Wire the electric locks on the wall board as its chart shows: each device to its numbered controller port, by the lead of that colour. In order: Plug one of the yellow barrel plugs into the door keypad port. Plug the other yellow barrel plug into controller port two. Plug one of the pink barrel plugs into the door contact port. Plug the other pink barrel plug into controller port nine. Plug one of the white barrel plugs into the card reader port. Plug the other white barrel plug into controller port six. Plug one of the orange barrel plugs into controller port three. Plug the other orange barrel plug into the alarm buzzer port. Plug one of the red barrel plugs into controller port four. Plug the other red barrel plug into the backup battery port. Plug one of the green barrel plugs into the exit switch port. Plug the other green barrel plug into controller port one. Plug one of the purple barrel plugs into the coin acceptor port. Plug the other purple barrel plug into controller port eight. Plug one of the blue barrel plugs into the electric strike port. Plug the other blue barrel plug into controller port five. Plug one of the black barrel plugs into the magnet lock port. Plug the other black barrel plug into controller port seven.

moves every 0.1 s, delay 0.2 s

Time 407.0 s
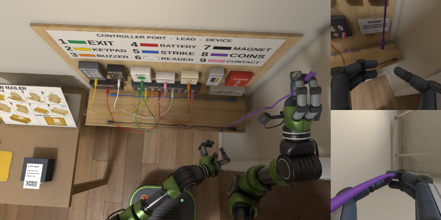C578 R566615292478418553489449415000t500492626i512508630m488511631e566734225 L551772270539553575589500454031t500524630i512477630m488477630e445756184

hold
hold
hold
hold
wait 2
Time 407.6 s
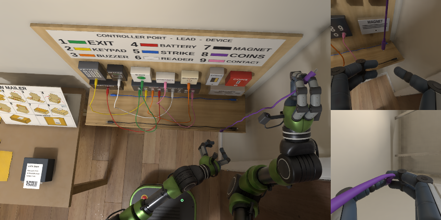C578 R566615292478418553489449415000t500492626i512508630m488511631e566734225 L551772270539553575589500454031t500524630i512477630m488477630e445756184

L503499505502501501500t500499499
L506498511503501502500t500497499i500501500m500501500
L508497516504501503500t500499499i500500501m500500501
L509497517505500504500t500498499i500502500m500501500
L509497517505500504500t500501500i500501500m500501500
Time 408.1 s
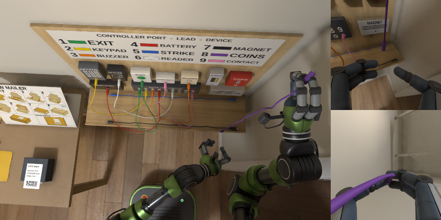C578 R566615292478418553489449415000t500492626i512508630m488511631e566734225 L552772272539552576588503453029t500523629i512477630m488477630e448755187

L508497516504500503500
L505497511503500502500t500501501
hold
hold
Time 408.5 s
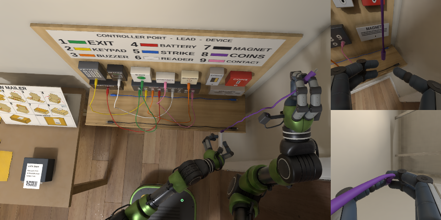C578 R566615292478418553489449415000t500492626i512508630m488511631e566734225 L555771278537550578588509453028t500523629i512478631m488478630e452754190

hold
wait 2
L500500507499500502500t500498499i500501500m500501500
L502500514499500504500t500496498i500503499m500503499
L504500517t500498499i500501499m500501499
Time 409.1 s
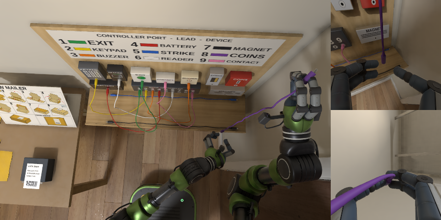C578 R566615292478418553489449415000t500492626i512508630m488511631e566734225 L556771279536549579588510453029t500524630i512478631m488478630e452754190

L505499515t500500501i500501500m500500501
L505500512i500499501m500500501
L505498510m500500501
L503499506
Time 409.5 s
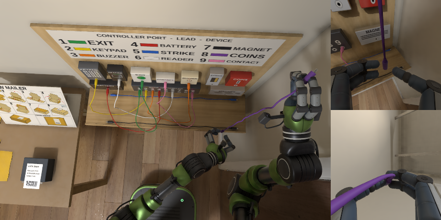C578 R566616293478418553489448415000t500492626i512508630m488511631e566734225 L557771285535551579588512453025t500521629i512480630m488479630e457752195

hold
hold
Lt500495500i500504500m500504500
Li500505500m500505500
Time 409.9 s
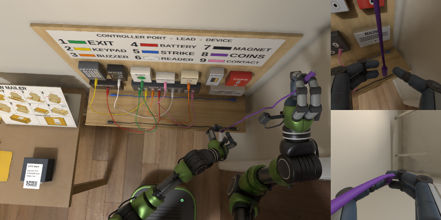C578 R566615292478418553489449415000t500492626i512508630m488511631e566734225 L559771287535551578588512453026t500522630i512479631m488479631e458751196

Lt500495500i500505500m500505500
Lt500495500i500505500m500505500
Lt500495500i500505500m500505500
Lt500495500i500505500m500505500
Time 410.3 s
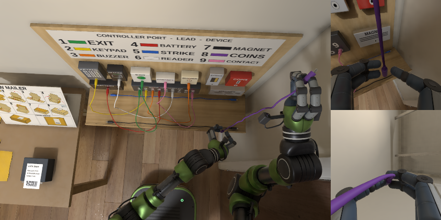C578 R566615292478418553489449415000t500492626i512508630m488511631e566734225 L559771287535551578588512453016t500517630i512484631m488484631e458751196

Lt500495500i500505500m500505500
Li500505500m500503500
Lt500499499i500501499m500501499
Lt500494495i500504497m500505496
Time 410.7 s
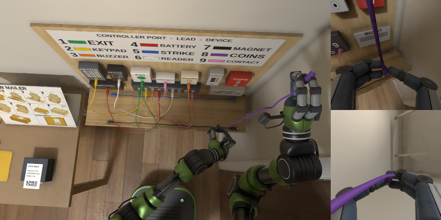C578 R566615292478418553489449415000t500492626i512508630m488511631e566734225 L559771287535551578588512453007t500512630i512488631m488488631e458751196

Lt500488491i500508495m500510494
Lt500485489i500511494m500512493
Lt500487491m500512493
Lt500489494m500514493
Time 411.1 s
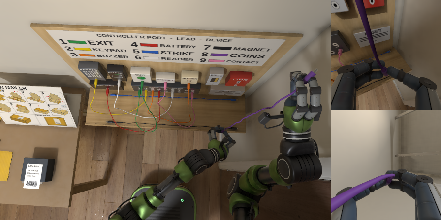C578 R566615292478418553489449415000t500492626i512508630m488511631e566734225 L559771287535551578588512453001t500508627i512492629m488489630e458751196

Li500505497m500515492
hold
hold
R499520499496503495500
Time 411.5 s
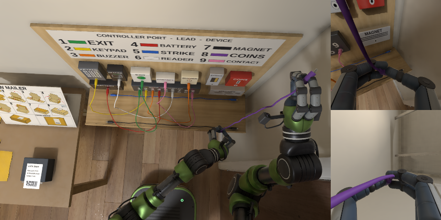C578 R566615292478418553489449415000t500492626i512508630m488511631e566734225 L559771287535551578588512453000t500507627i512495628m488488631e458751196

R499542500492506490500 L498498499501501501500
R499559500488508486500 L493495498509502505500t500490494m500516491
R499563500487509485500 L488490498519504510500
R499564500487508484500t500508496i500493496m500490495 L483487497526506514500
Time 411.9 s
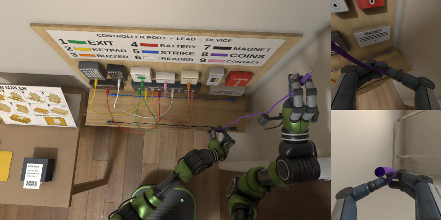C578 R566624293475422558482445418000t500492626i512508630m488511631e564740218 L558771287535551579587513453000t500507627i512495628m488488631e458751196

R499564501487507484500t500507497i500494496 L481485497528507516500
R499564501486506484500 L480486497528507517500
R499565502486505484500t500508496i500493496 L480488497528507518500i500504498m500516490
R499565502485504484500t500507496i500494496 L478491497528507518500t500488492i500506496m500514493
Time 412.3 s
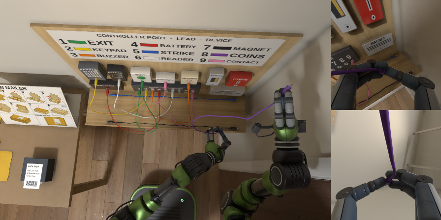C578 R566646294468437571464438430000t500492627i512508630m488511631e560748205 L553767287534533588580540455000t500507627i512495628m488488631e453753191

R499564501485503484500 L475495497528507519500
R499563501485502484500 L472499497527508520500
R499564501485502484500 L471500497526508521500
R499564502485501484500 L470503497525509522500
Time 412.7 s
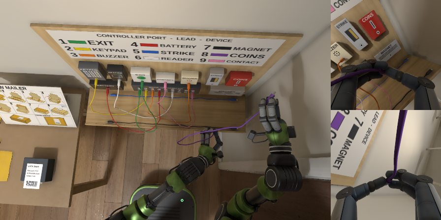C578 R566666295463454581451436441000t500492627i512508630m488511631e556752197 L547764286536514592566566464000t500507627i512496628m488488631e448755187

R500564502484500485500 L469504498524509522500
R500564502484499485500 L468505498523509523500
R500564502484498485500m500489494 L468505498522509524500
R499564503483497485500m500490494 L468505498521509525500
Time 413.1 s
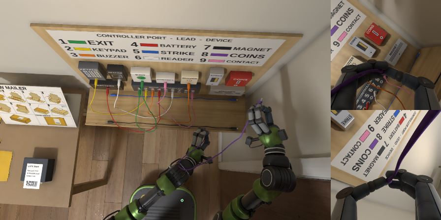C578 R566688296458476587438437453000t500492627i512508630m488511631e552755188 L538764286545497589543588481000t500506627i512496628m488488631e440757182

R499563504483496485500m500489494 L468505498520509525500
R499563507482495484500t500509494i500492495m500488493 L469505501520510526500
R500562512481494484500t500510493m500487492 L469506504519510526500
R501560517479492483500t500511493i500491494 L470507509518511527500
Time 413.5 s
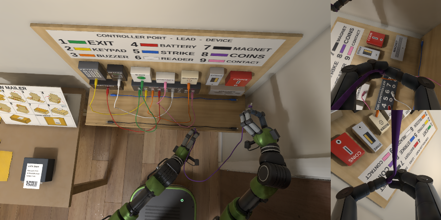C578 R567714298452504588428441463000t500492627i512508630m488511631e549756183 L526766285558490581511599504000t500506627i512496628m488488631e432758175

R502559523478491482500 L470510514517511527500
R501557528478490482500 L472514524516511527500
R502553533479490483500 L474518533514510526500
R502545541484492487500 L482522543511508521500
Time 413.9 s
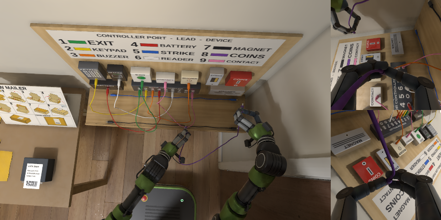C578 R567733303448530580421448469000t500493626i512508630m488512631e551755188 L518769287569493572486596523000t500506627i512496628m488488631e431758173

R502536546489495492500 L492526550508506515500
R501522535 L504526554505503509500
R500510519 L514526554
L522523553
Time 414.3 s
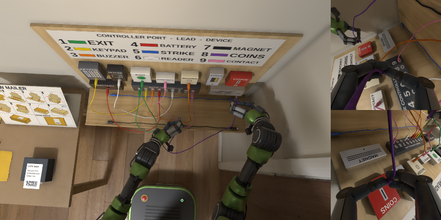C578 R568750316448553566416455470000t500493626i512508630m488512631e554751201 L511776300577503564465586538000t500506627i512496628m488488631e435757181

Rt500507496i500495497m500489494 L525520548
L519512534
hold
hold
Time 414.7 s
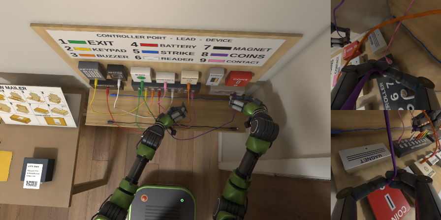C578 R568753321448555565416455471000t500493626i512508630m488512631e555749205 L517785319578504563463583541000t500506627i512496628m488488631e443753199

hold
hold
hold
R500498504 L500499504500499499500
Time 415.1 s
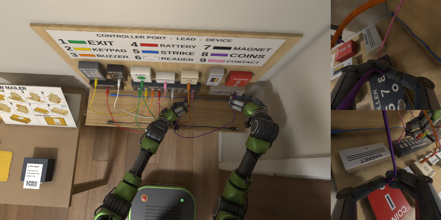C578 R568753321448555565416455471000t500493626i512508630m488511631e555749205 L520786324577504563462583540000t500506627i512496628m488488631e446751205

R501498509501500500500 L500500509500498499500
R501498512502500500500 L500499512500498499500
R501498513503500500500 L499500512500498499500
R500498510 L499499510
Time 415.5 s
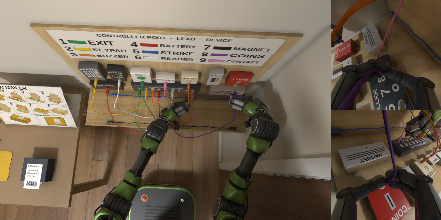C578 R568753323448555566416455470000t500493626i512508630m488511631e555748206 L520786325577504564462584540000t500506627i512496628m488488631e447750207

R500498507 L499499507
R499498505 L499499505
R500499505 L499499505
R500500505 L499499505
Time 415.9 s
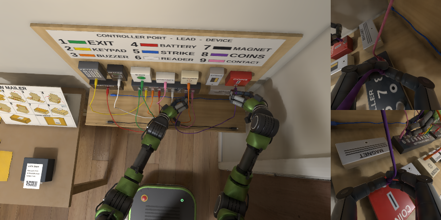C578 R568752326448553567416456469000t500493626i512508630m488511631e556748208 L520787329576503565463584539000t500506627i512496628m488488631e448749210

R500500505 L499500505
R500500506t500508495i500494497m500488493 L499501506
R500500507t500509494i500493496m500487492 L499501507
R501501507t500511493i500492495m500486491 L500501508
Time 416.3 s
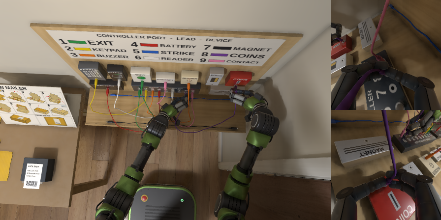C578 R569752327448553567416456469000t500493626i512508630m488512631e556747209 L520787330576503565463584539000t500506627i512496628m488487631e449748211

R501500508 L500501508
R501500509t500510494 L500500509
R500500510m500485491 L500501510
R500501508 L499500508
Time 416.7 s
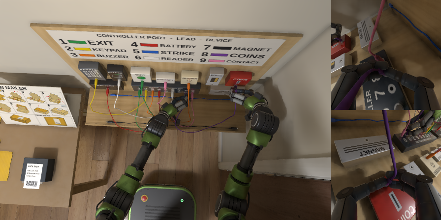C578 R569753329448553567416456469000t500494626i512508629m488512631e556746211 L520787331576503565462584540000t500505626i512496628m488487631e449747213

L498500506
L499501506
R501501506
R501500506i500490495m500485493 L500501506
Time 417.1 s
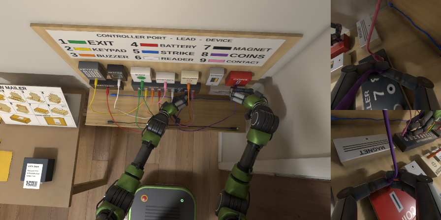C578 R569753329448553567416456469000t500494625i512508629m488513631e556746211 L520787332576503565462584540000t500505626i512496627m488486631e450746214

R501499506 L501500506
hold
R499499507 L500499506
hold
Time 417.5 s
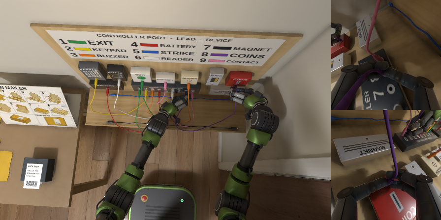C578 R569753329448553567416456469000t500494625i512508630m488513631e556746211 L520787332576503565462584540000t500505626i512496627m488486631e450746214

R500500507 L499500506
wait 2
R500499504t500507496i500493496m500488495 L500500504t500491494
R500499502t500502499i500498499m500495499 L500499503t500498498i500499500m500510495
R500499501t500499500i500501500m500501500 L500499502t500511502i500488502m500499498
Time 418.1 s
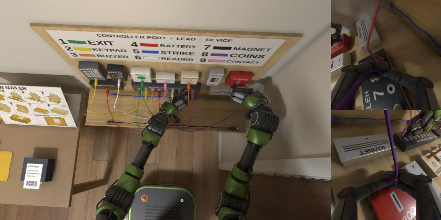C578 R569753329448553567416456469000t500494625i512507630m488513631e556746211 L520787332576503565462584540000t500505626i512496627m488486631e450747214

Rt500498500i500502500m500502500 Lt500519504i500484503m500490500
R499499501t500496500i500503499m500503500 L499499501t500521504i500482503m500489500
R499498500t500495500i500504499m500503500 L499498499i500480503m500490500
Rt500486502i500515500m500511499 Lt500513503i500489501m500496500
